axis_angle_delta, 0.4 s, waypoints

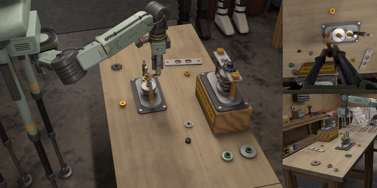R 673 -180 204, 0 0 -100, 10 100 0, 19. Base. Camera 438 -1233 1054, 11 73 -68, 98 -19 -4

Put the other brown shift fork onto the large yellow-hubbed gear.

position: -0.7 -0.2 -0.1; rotation: 0.02 0.00 -1.00 17.6; gripper: 0.9
base: 0.0 0.0 0.0
